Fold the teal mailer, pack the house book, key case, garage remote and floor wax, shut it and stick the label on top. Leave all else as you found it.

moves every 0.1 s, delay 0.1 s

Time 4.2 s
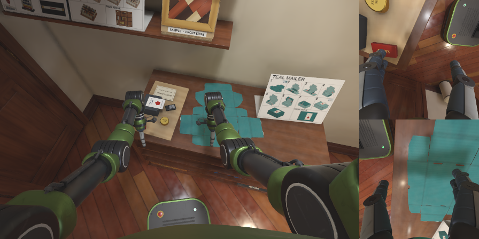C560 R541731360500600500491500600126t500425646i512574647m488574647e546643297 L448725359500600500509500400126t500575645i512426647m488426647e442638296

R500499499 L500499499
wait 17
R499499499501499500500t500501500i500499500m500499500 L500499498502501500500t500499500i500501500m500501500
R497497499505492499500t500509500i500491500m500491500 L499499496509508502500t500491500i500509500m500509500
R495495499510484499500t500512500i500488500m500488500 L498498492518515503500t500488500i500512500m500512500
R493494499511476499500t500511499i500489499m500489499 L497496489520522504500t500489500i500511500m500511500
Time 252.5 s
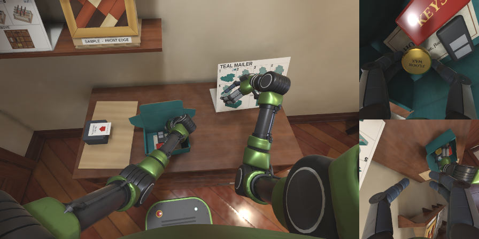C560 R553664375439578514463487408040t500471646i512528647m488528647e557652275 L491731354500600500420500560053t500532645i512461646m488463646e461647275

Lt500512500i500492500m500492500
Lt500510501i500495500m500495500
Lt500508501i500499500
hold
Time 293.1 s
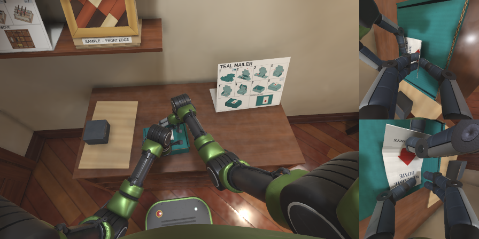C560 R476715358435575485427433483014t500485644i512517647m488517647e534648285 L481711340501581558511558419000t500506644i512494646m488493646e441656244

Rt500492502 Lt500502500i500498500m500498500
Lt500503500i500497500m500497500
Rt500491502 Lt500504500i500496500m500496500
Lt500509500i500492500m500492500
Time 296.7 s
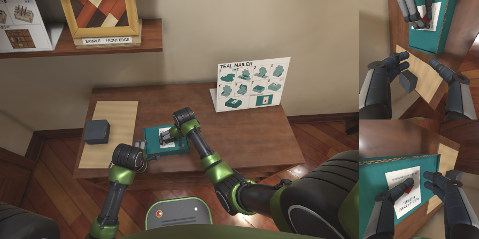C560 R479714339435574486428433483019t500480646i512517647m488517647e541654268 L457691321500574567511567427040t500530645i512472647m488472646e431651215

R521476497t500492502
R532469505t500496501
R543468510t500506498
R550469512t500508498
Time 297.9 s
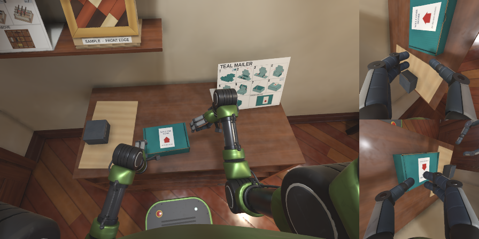C560 R518690346434574485428433484018t500482645i512517647m488517647e548654267 L457691321500574567511567427040t500530645i512472647m488472646e431651214

hold
hold
hold
R506496500502500500500t500496500i500504500m500504500 L495496498t500504500i500495500m500495500
R511493501504500500500t500488500i500513500m500512500 L489493497t500513500i500487500m500486500
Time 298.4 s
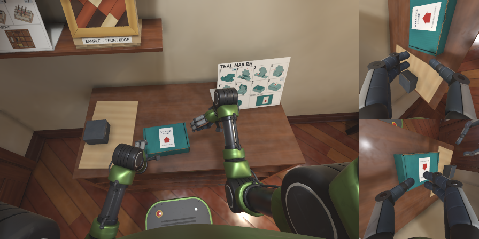C560 R518689346435574485428433484018t500482645i512517647m488517647e548654267 L457691321500574567511567427040t500530645i512472647m488472646e431651214

R515491501505500500500t500480500i500520500m500520500 L485491497t500521500i500479500m500479500
R516491501505500500500t500475500i500525500m500525500 L483491496t500525500i500475500m500475500
R517490501505500501500t500474500i500527500m500527500 L483490497
R517490502505500501500t500478499i500523499m500523499 L483490497
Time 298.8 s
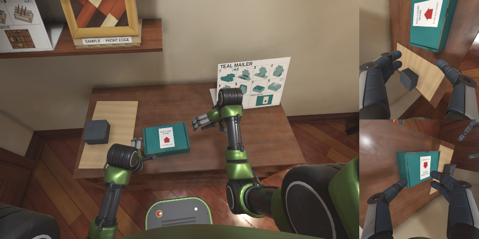C560 R522687346435575489428434481055t500463646i512535647m488535647e549655266 L453689320500574567511567426080t500549646i512452647m488453647e433651213

R517490502505500501500t500486499 L484490497m500496500
R516491501505500501500 L485491497m500498500
R511493500504500500500t500498500 L489494497
Rm500501500
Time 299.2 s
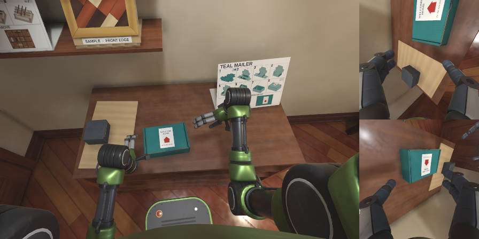C560 R528684347434575493428434477099t500441645i512557647m488557646e550655264 L448686320500574567511567426099t500559645i512443647m488442647e436651211

hold
L499499499
hold
hold
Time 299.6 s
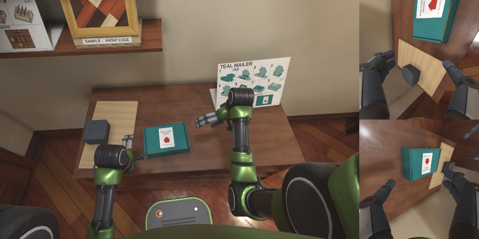C560 R529683347434575494428435476100t500441645i512558646m488558646e550655264 L446685319500574567511567426099t500559645i512443647m488442647e436651211

hold
hold
R501499498
hold
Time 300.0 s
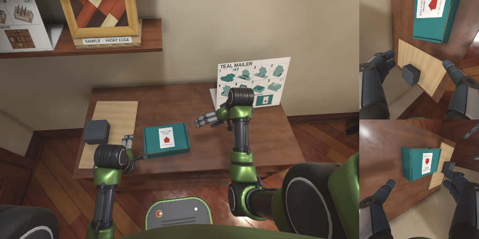C560 R529683347434575494428435476100t500441645i512558646m488558646e550655264 L446685319500574567511567426099t500559645i512443647m488442647e436651211

hold
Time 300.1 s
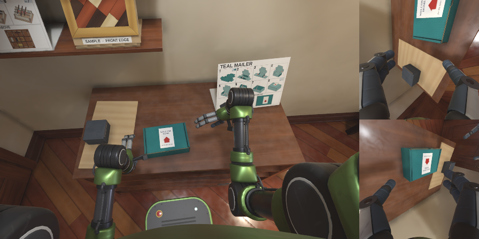C560 R529683347434575494428435476100t500441645i512558646m488558646e550655264 L446685319500574567511567427099t500559645i512443647m488442647e436651211

hold
hold
hold
hold
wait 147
done
